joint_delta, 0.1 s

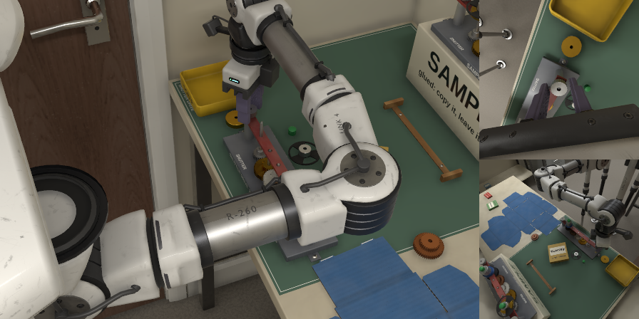R joints 13 94 -83 105 96 -96 -36, 615 313 82, 0 -1 -100, 78 62 0, 34. Torso joints 577. Base. Camera 246 -487 908, 27 62 -74, 92 -39 1

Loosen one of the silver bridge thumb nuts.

R501513491501509512774500
